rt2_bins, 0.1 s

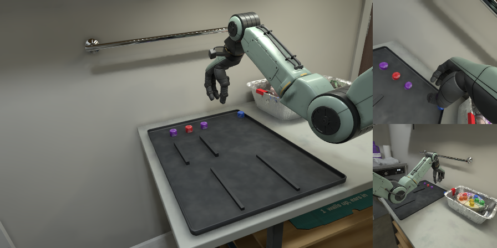R 693 345 111, 1 0 -100, 90 44 0, 33, tips 19 30 148, 31 82 150, 8 82 149, -13 48 79. Camera -122 405 386, 91 7 -41, 3 -99 -10

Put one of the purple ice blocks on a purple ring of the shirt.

0 121 141 123 127 128 132 182 128 128 128 128 128 128 128 128 128 128 128 128
